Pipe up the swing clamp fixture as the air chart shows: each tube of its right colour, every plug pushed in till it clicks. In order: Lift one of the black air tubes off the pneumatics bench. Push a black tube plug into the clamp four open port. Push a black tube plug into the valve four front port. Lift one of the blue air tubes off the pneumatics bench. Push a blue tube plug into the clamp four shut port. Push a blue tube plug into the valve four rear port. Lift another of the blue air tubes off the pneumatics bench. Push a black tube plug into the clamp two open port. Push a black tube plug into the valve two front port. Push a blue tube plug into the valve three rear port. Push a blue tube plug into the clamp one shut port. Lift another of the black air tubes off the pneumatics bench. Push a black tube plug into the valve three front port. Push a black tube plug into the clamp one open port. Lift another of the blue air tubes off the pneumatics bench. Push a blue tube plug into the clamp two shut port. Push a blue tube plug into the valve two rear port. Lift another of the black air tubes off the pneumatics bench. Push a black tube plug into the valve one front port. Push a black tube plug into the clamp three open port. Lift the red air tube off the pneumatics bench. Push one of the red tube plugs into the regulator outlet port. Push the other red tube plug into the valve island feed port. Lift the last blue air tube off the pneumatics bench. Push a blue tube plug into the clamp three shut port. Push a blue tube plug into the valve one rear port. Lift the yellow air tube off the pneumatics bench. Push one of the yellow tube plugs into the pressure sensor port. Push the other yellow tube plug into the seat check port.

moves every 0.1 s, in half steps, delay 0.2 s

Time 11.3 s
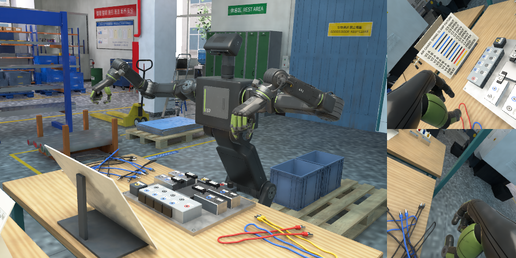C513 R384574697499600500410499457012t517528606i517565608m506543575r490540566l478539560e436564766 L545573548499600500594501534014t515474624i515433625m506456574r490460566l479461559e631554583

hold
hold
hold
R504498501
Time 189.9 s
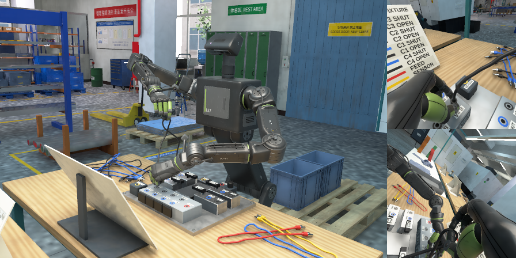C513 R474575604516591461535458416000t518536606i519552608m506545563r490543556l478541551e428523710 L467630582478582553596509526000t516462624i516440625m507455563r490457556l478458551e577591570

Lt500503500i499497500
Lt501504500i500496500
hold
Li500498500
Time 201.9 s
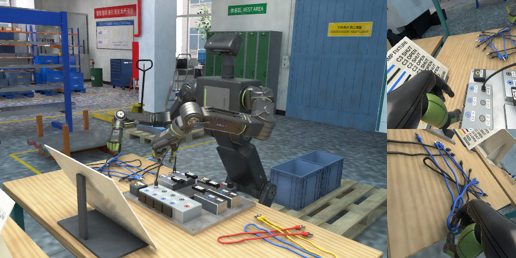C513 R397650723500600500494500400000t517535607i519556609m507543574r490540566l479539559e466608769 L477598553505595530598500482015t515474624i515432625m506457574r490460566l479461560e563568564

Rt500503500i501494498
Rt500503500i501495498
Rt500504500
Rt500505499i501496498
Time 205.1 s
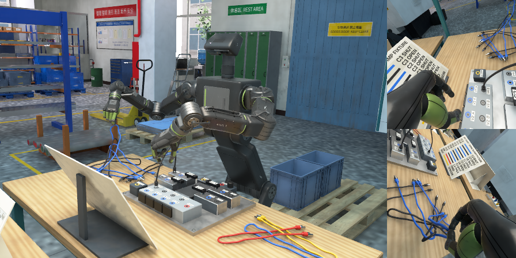C513 R397598696491599487505488401000t517538607i519552609m507545562r490543556l478542551e447593765 L477598553505595530598500482015t515474624i515432625m506457574r490460566l479461560e563568564

R505406455484486509500
R504404461484486509500
R503402469484488509500
R503398475482488508500
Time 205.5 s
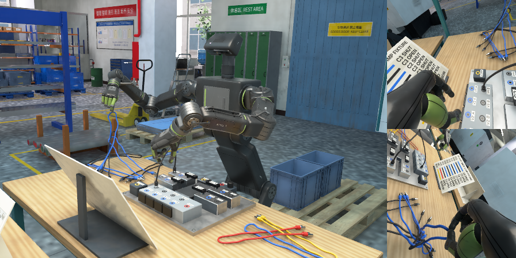C513 R397578686486596476516478404000t517538607i519551609m507545562r490543556l478542551e438582762 L477598553505595530598500482015t515474624i515432625m506457574r490460566l479461560e563568564

R503396482482486508500
R503396486483486506500
R504396491483486506500
R504394495483486506500
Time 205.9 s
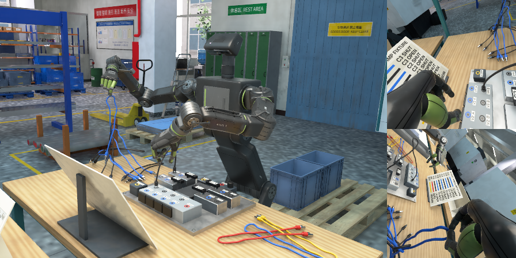C513 R397557681484592463527468409000t517538607i519551609m507545562r490543556l478542551e432572757 L477598553505595530598500482015t515474624i515432625m506457574r490460566l479461560e563568564

R503394499483486506500
R504400501483486504500
R504410501486486503500
R504426501488490504500
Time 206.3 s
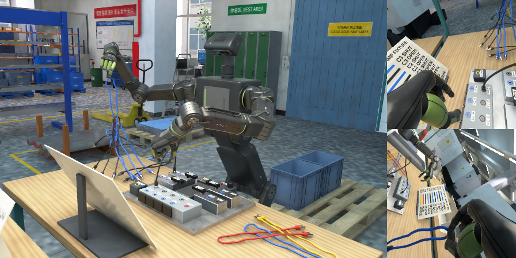C513 R397535680486585450538458418000t517538607i519551609m507545562r490543556l478542551e426564746 L477598553505595530598500482015t515474624i515432625m506457574r490460566l479461560e563568564

R504442501490492503500
R504468501
R504490501497500501500
hold
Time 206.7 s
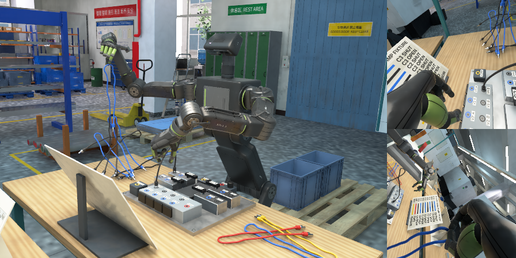C513 R397523680488582444544453423000t517538607i519551609m507545562r490543556l478542551e423557739 L477598553505595530598500482015t515474624i515432625m506457574r490460566l479461560e564568564

hold
hold
hold
hold
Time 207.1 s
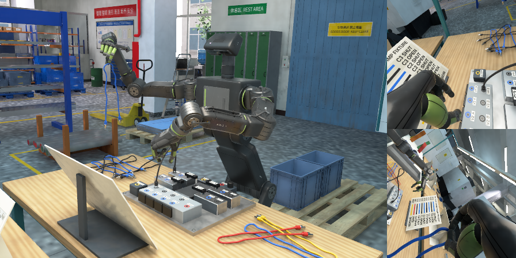C513 R397523680488581443544453423000t517538607i519551609m507545562r490543556l478542551e423558740 L477598553505595530598500482015t515474624i515432625m506457574r490460566l479461560e563568564

R505498498
hold
hold
R504498501
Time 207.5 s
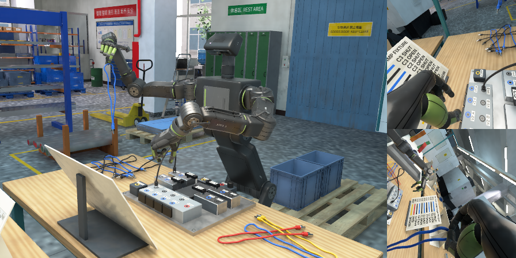C513 R397523680488581443544453423000t517538607i519551609m507545562r490543556l478542551e423558740 L477598553505595530598500482015t515474624i515432625m506457574r490460566l479461560e563568564

hold
hold
hold
hold
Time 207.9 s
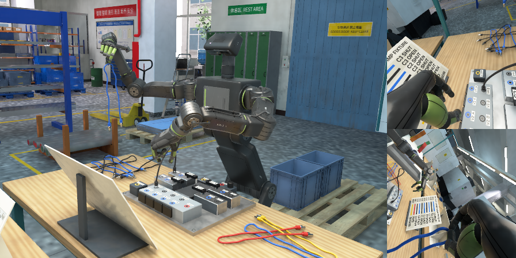C513 R397523680488581443544453423000t517538607i519551609m507545562r490543556l478542551e423558740 L477598553505595530598500482015t515474624i515432625m506457574r490460566l479461560e563568564

hold
hold
hold
hold
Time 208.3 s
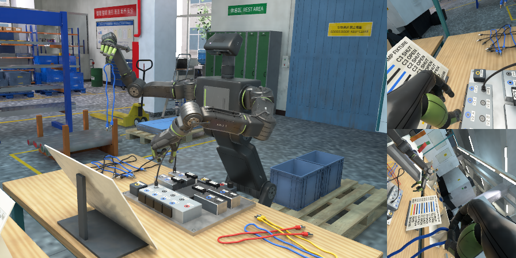C513 R397523680488581443544453423000t517538607i519551609m507545562r490543556l478542551e423558740 L477598553505595530598500482015t515474624i515432625m506457574r490460566l479461560e563568564

hold
hold
hold
hold
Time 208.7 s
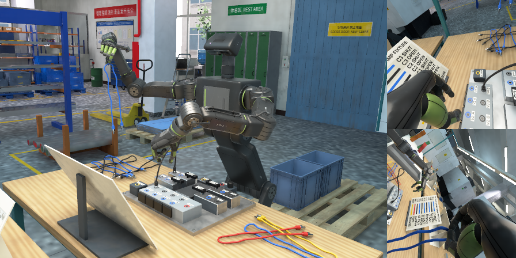C513 R397523680488581443544453423000t517538607i519551609m507545562r490543556l478542551e423558740 L477598553505595530598500482015t515474624i515432625m506457574r490460566l479461560e563568564

hold
hold
hold
hold
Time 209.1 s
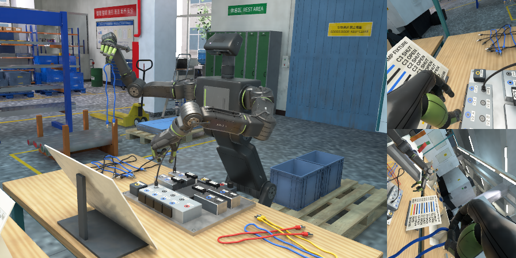C513 R397523680488581443544453423000t517538607i519551609m507545562r490543556l478542551e423558740 L477598553505595530598500482015t515474624i515432625m506457574r490460566l479461560e563568564

hold
hold
hold
hold
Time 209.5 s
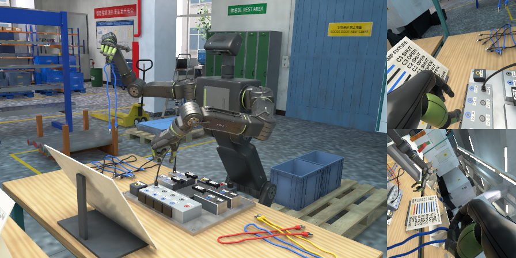C513 R397523680488581443544453423000t517538607i519551609m507545562r490543556l478542551e423558740 L477598553505595530598500482015t515474624i515432625m506457574r490460566l479461560e563568564

hold
hold
hold
hold
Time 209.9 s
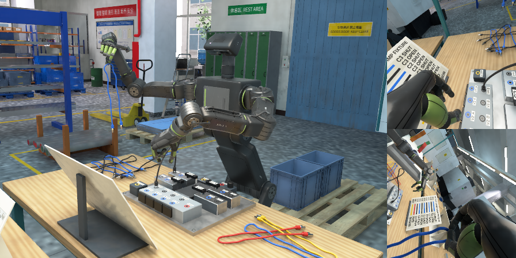C513 R397523680488581443544453423000t517538607i519551609m507545562r490543556l478542551e423558740 L477598553505595530598500482015t515474624i515432625m506457574r490460566l479461560e563568564

hold
hold
hold
hold
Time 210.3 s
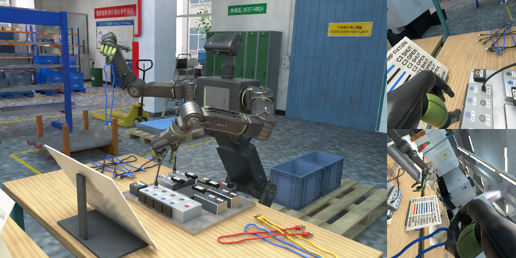C513 R397523680488581443544453423000t517538607i519551609m507545562r490543556l478542551e423558740 L477598553505595530598500482015t515474624i515432625m506457574r490460566l479461560e563568564

hold
hold
hold
hold
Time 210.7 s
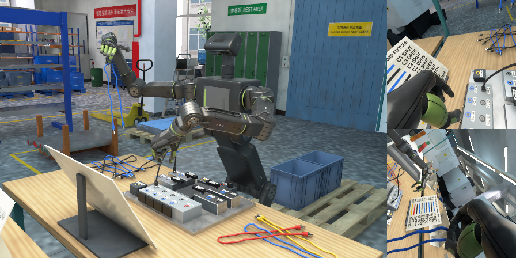C513 R397523680488581443544453423000t517538607i519551609m507545562r490543556l478542551e423558740 L477598553505595530598500482015t515474624i515432625m506457574r490460566l479461560e563568564

hold
hold
hold
hold
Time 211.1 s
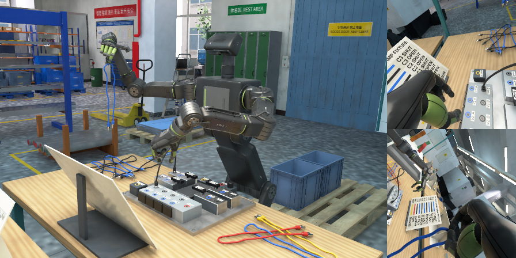C513 R397523680488581443544453423000t517538607i519551609m507545562r490543556l478542551e423558740 L477598553505595530598500482015t515474624i515432625m506457574r490460566l479461560e563568564

hold
hold
hold
hold
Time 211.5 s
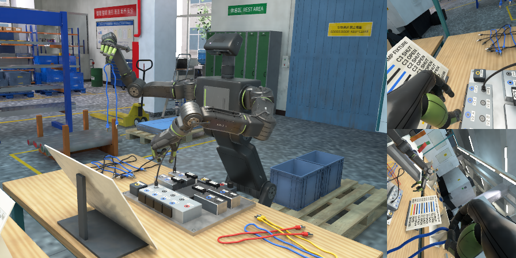C513 R397523680488581443544453423000t517538607i519551609m507545562r490543556l478542551e423558740 L477598553505595530598500482015t515474624i515432625m506457574r490460566l479461560e563568564

hold
hold
hold
hold
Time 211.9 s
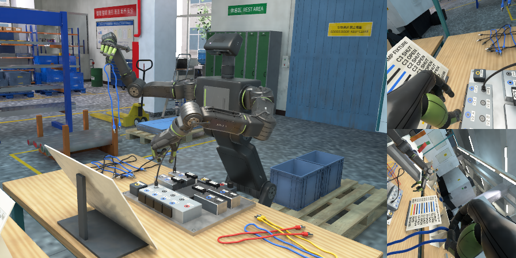C513 R397523680488581443544453423000t517538607i519551609m507545562r490543556l478542551e423558740 L477598553505595530598500482015t515474624i515432625m506457574r490460566l479461560e563568564

hold
hold
hold
hold
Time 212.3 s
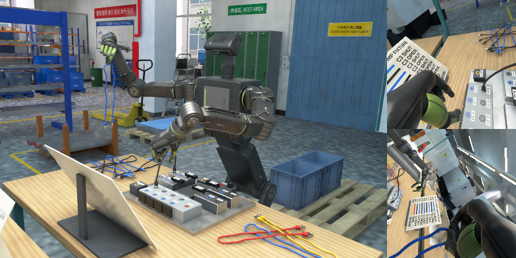C513 R397523680488581443544453423000t517538607i519551609m507545562r490543556l478542551e423558740 L477598553505595530598500482015t515474624i515432625m506457574r490460566l479461560e563568564

hold
hold
hold
hold
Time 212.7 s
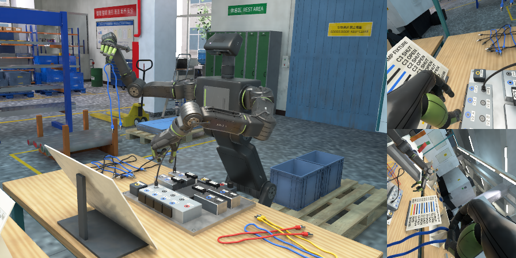C513 R397523680488581443544453423000t517538607i519551609m507545562r490543556l478542551e423558740 L477598553505595530598500482015t515474624i515432625m506457574r490460566l479461560e563568564

hold
hold
hold
R517508483504498500500
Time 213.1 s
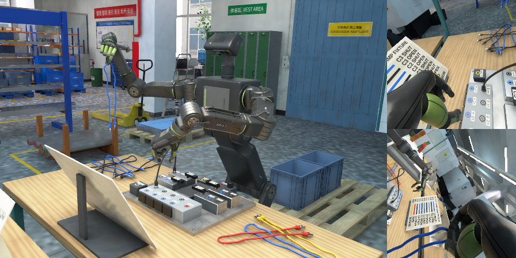C513 R397523680488581443544453423000t517538607i519551609m507545562r490543556l478542551e423558740 L477598553505595530598500482015t515474624i515432625m506457574r490460566l479461560e563568564

R533522464511494498500
R547532445516492498500
R555538436518492498500
R559542431520490497500
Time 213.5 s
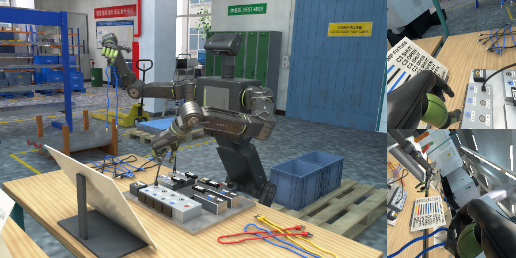C513 R403528673490585449546458422000t517538607i519551609m507545562r490543556l478542551e423560737 L477598553505595530598500482015t515474624i515432625m506457574r490460566l479461560e563568564

R562544430520490497500
R562546430520490497500
R562546430520488497500 L500498504
R560544429520488499500 L487502523503504499500
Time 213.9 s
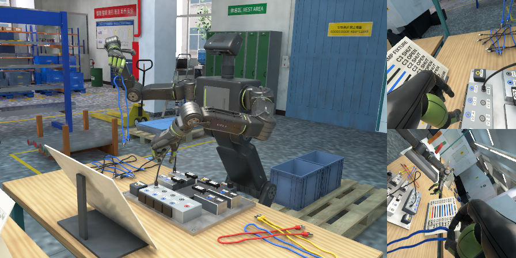C513 R415538658495593462551470419000t517538607i519551609m507545562r490543556l478542551e421563729 L477598553505595530598500482015t515474624i515432625m506457574r490460566l479461560e563568564

R560546429522488500500e498502444 L470508544504506500500
R562548430522488500500 L456512562504508500500
R560550433520486499500 L448514574505512498500
R562552438520486499500 L444516579507512498500
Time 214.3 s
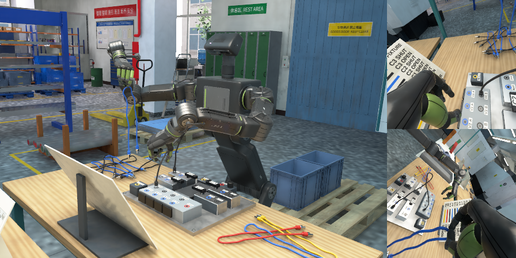C513 R430551641499598480559484421000t517538607i519551609m507545562r490543556l478542551e421564716 L469600563508594533597500477015t515474624i515432625m506457574r490460566l479461560e559570566

R561558442519486501500 L443516581507512498500
R562566456519486501500 L443516581507512498500
R561572474519486501500 L442514583507512498500e436506531
R563566509513490501500 L444516583507512498500e436502533
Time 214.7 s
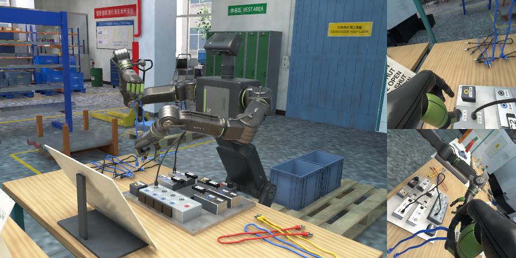C513 R443565630500600495567496426000t517538607i519551609m507545562r490543556l478542551e423567703 L457604580513592537595500468015t515474624i515432625m506457574r490460566l479461560e546573570

R568556541506494500500 L444516583505510498500
R570536564 L446520584505510498500
R571518571 L452524584507512498500
R567508565501500498500 L461534584507512498500
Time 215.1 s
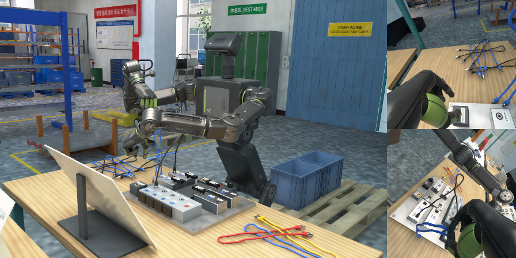C513 R455575637499600500570500429000t517538607i519551609m507545562r490543556l478542551e424575707 L446608596518590540592499461015t515474624i515432625m506457574r490460566l479461560e532574578

R558502555 L473542580505512498500
R546498541 L502550561505510498500
R535496531 L527550541504508500500
R522496515 L541544520504506500500e528532489
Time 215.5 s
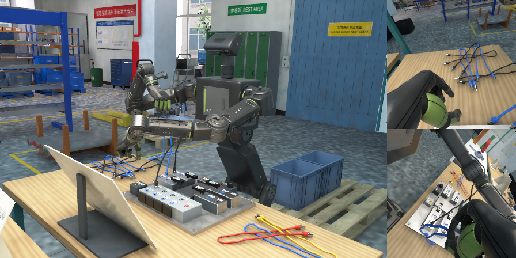C513 R467577649500600500570500429000t517538607i519551609m507545562r490543556l478542551e423577714 L440617613523588542588499452015t515474624i515432625m506457574r490460566l479461560e524579587

L540534507503504499500e529520486
R502498501 L525518501e516512491
hold
hold
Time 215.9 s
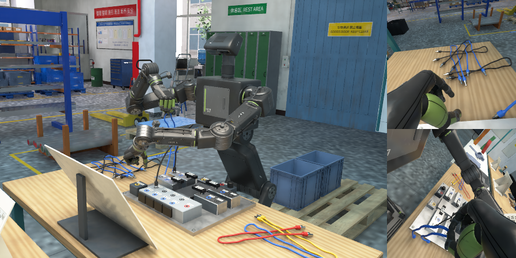C513 R470577651500600500570500429000t517538607i519551609m507545562r490543556l478542551e423577715 L447625616525587543587500450015t515474624i515432625m506457574r490460566l479461560e530584585

hold
hold
L504498500
L509502505494504504500
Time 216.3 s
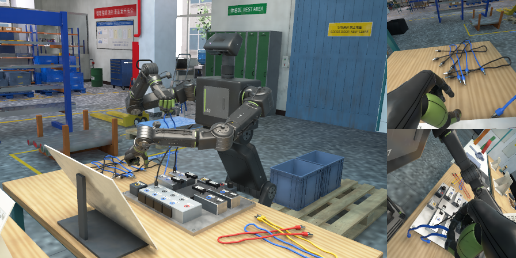C513 R470577651500600500570500429000t517538607i519551609m507545562r490543556l478542551e423577715 L447625616525587543587500450015t515474624i515432625m506457574r490460566l479461560e530584585

L517506517482508508500
L523508528472510511500
L524510531470512512500
L525510529470512512500
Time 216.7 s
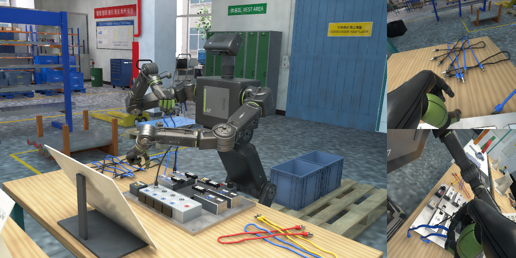C513 R470577651500600500570500429000t517538607i519551609m507545562r490543556l478542551e423577715 L450626619523592531584497446015t515474624i515432625m506457574r490460566l479461560e533585582

L525510529470510512500
L523512530472510513500
L523512528470510512500
L525512529470510512500
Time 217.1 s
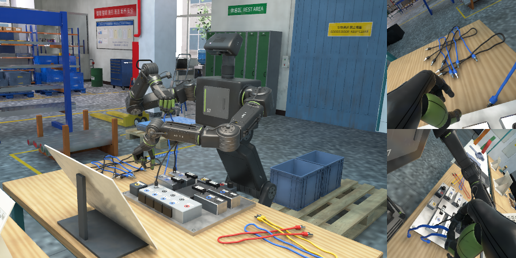C513 R470577651500600500570500429000t517538607i519551609m507545562r490543556l478542551e423577715 L454630624515599507580492441015t515474624i515432625m506457574r490460566l479461560e536584580

L527512530470510510500
L525514529469510509500
L524514531468508511500e488488504
L525514529470508512500
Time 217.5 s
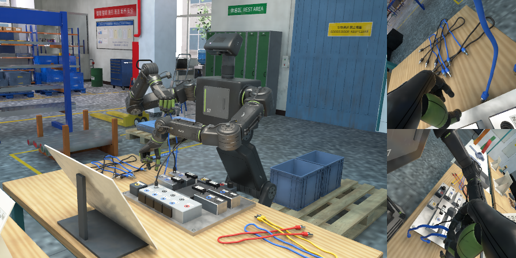C513 R470577651500600500570500429000t517538607i519551609m507545562r490543556l478542551e423577715 L459633629507598483577484438015t515474624i515432625m506457574r490460566l479461560e536582579

L526516527470508512500
R504498500 L526520527470506512500
L526520527468506511500
L524524522470504510500
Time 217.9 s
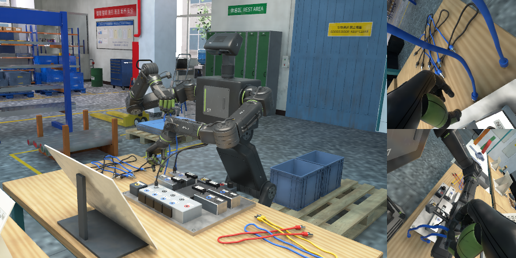C513 R470577651500600500570500429000t517538607i519551609m507545562r490543556l478542551e423577715 L463637634497592460576476439015t515474624i515432625m506457574r490460566l479461560e533582581

L523528518475504510500
L524530511483504506500
L521528508
L516520504
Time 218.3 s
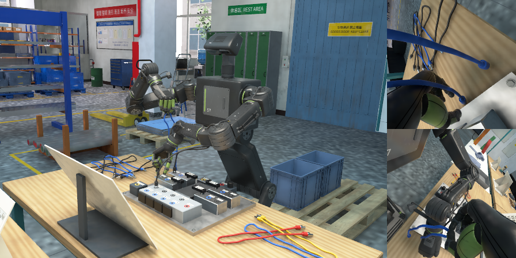C513 R470577651500600500570500429000t517538607i519551609m507545562r490543556l478542551e423577715 L467643638489582444576470442015t515474624i515432625m506457574r490460566l479461560e530586585

L508508501
L504502501
hold
hold
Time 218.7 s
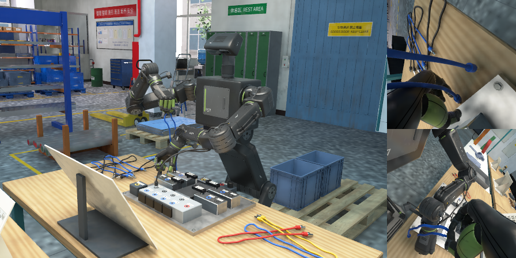C513 R470576651500600500570500429000t517538607i519551609m507545562r490543556l478542551e423577715 L469646638489582444576470442015t515474624i515432625m506457574r490460566l479461560e531588586

hold
Lt500495500i500505500
hold
Lt500495500i500505500
Lt500496500i500505500
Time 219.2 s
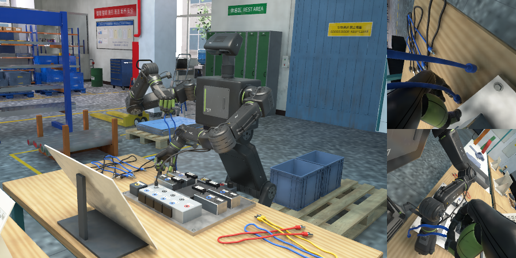C513 R470577651500600500570500429000t517538607i519551609m507545562r490543556l478542551e423577715 L469646638489582444575470442011t515472624i515435625m506457574r490460566l479461560e531588586

Lt500496500i501505500
Lt500496500i501505500
Lt500496500i501505500
Lt500496500i500505500
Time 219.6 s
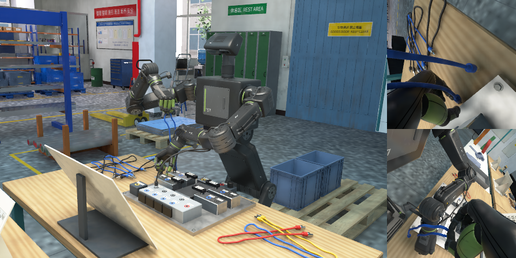C513 R470577651500600500570500429000t517538607i519551609m507545562r490543556l478542551e423577715 L469646638489582444575470442003t515467624i516441626m506457574r490460566l479461560e531588586

Lt500496500i500505500
Lt500496500i501505500
Lt500495500
Lt500495500
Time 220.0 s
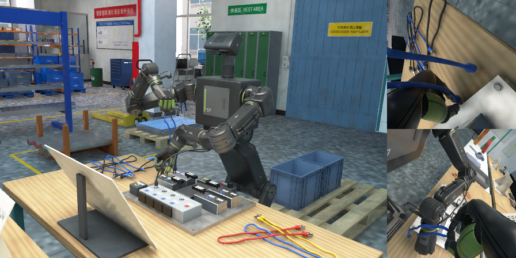C513 R470576651500600500570500429000t517538607i519551609m507545562r490543556l478542551e423577715 L469646638489582444575470442000t515462624i516446626m506457574r490460566l479461560e531588586

Lt501493497i501509497m500500499r500500499l500499499
Lt501488495i502515495m500500497r500500497l500500497
Ll501500497
Lt501487496i502514495m500500497r500500497l501500497
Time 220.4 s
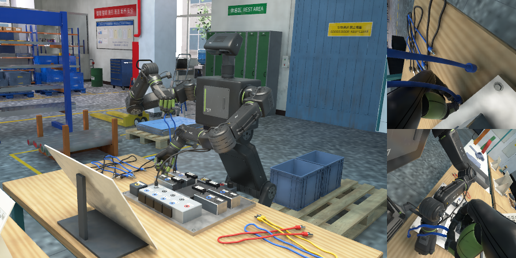C513 R470576651500600500570500429000t517538607i519551609m507545562r490543556l478542551e423577715 L469646638489582444575470442000t515459624i517448626m506457573r490460566l479461559e531588586

Lt501491498i501506498m500500497r500500497l500500497
L504498500t501491498i501505499m500500497l500499498
Lt502488496i502509497r499499498
L503498497t502485495i502513495m500499498l500499499
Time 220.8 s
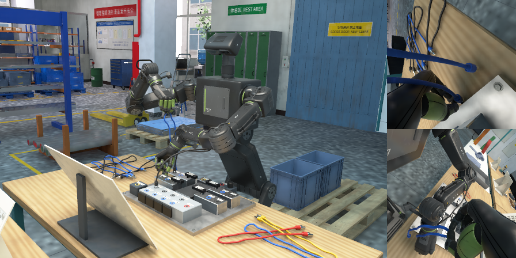C513 R470576651500600500570500429000t517538607i519551609m507545562r490543556l478542551e423577715 L469646638489582444575470442000t514460625i517450625m506457569r491460562l479461555e531588586

Lt502484494i502514494r500499499
Lt501489496i501510496m500500497r500499497l500499498
Lt501493497i501505498m500500497
Lt501495498i501504499
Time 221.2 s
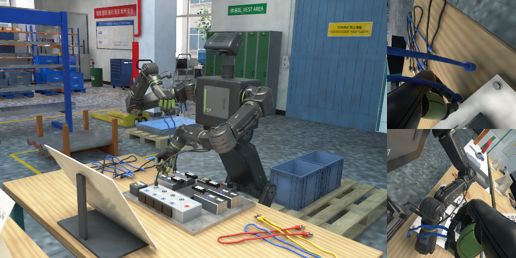C513 R470576651500600500570500429000t517538607i519551609m507545562r490543556l478542551e423577715 L469646638489582444575470442000t514459625i517450625m506456567r490459560l479460554e531588586

Lt501501499i500499500m500500501r500501501l501501501
Lt501510500i499490501m500500506r500502503l500500503
Lt501515500i499483500m500501509r500501506l500501504
Lt500513500i498480501
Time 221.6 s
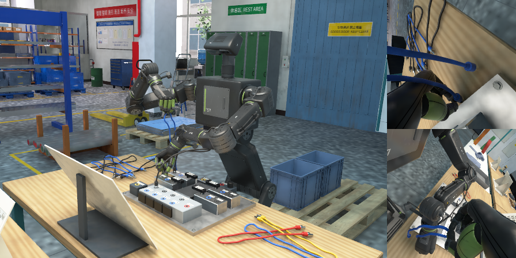C513 R470576651500600500570500429000t517538607i519551609m507545562r490543556l478542551e423577715 L469646638489582444575470442000t514461624i517449626m506456565r490459559l479460553e531588586

Lt500508500i499490498m500500504r500500504
Lt500503500l500500502
Lr500500502
Ll500500502
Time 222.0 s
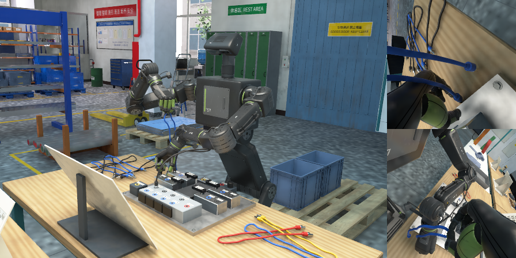C513 R470576651500600500570500429000t517538607i519551609m507545562r490543556l478542551e423577715 L469646638489582444575470442016t515475624i515432625m506457574r490460565l478460558e531588586

Lt500499500
hold
Ll501501501
hold
L500494500
L490480492
L479466483502498501500
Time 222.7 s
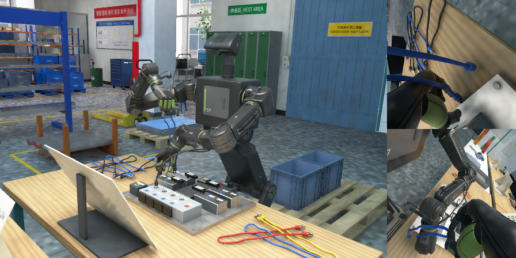C513 R470576651500600500570500429000t517538607i519551609m507545562r490543556l478542551e423577715 L469646638489582444575470442015t515474624i515432625m506456574r490460566l479461560e531587586

L474464473512498496500e503468482
L474468466523496490500
L475470465530494488500
L477472465532494489500
